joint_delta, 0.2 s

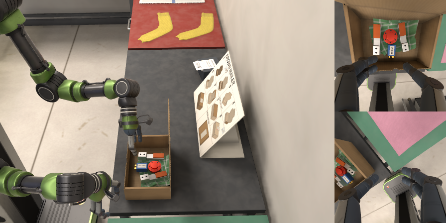R joints 17 -3 117 44 -93 110, 481 -255 152, 17 4 -98, -49 -87 -12, 50, tips 0 -34 146, 12 33 147, -12 32 146. L joints -15 10 98 44 -87 109, 536 8 139, 13 -13 -98, -1 -99 13, 55, tips 0 37 146, 12 -35 146, -12 -36 146. Torso joints 697. Base. Camera 707 -801 1151, -4 70 -71, 100 5 -1

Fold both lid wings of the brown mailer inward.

R498499502499501502501t500500500i500500500m500500500 L502499502501499499501t500500500i500500500m500500500 B503467529
